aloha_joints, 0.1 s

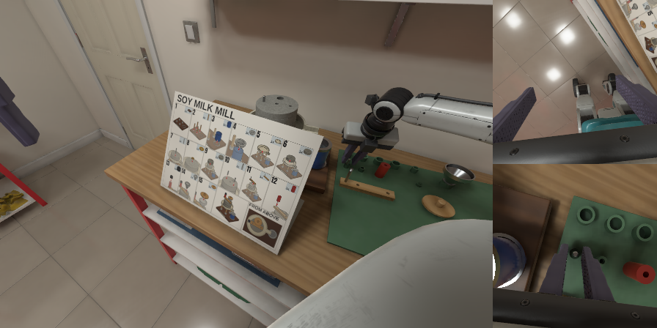R joints 99 96 -108 102 70 -69 56, 397 -599 43, 24 -24 -94, -71 -71 0, 22. L joints 146 27 -116 85 -43 99 -129, 416 146 373, 0 0 -100, 0 -100 0, 128. Torso joints 397. Base. Head -30 43. Camera 142 -42 491, 63 -37 -68, -50 -87 0
[2.540, 0.467, -2.018, 1.484, -0.748, 1.725, -2.259, 1.00, 1.724, 1.676, -1.883, 1.788, 1.227, -1.210, 0.982, 0.17, 0.397, 0.000, 0.000, 0.000, -0.525, 0.752]

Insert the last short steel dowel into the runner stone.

[2.540, 0.467, -2.018, 1.484, -0.748, 1.725, -2.259, 1.00, 1.724, 1.676, -1.883, 1.788, 1.227, -1.210, 0.982, 0.03, 0.397, 0.000, 0.000, -0.001, -0.525, 0.752]
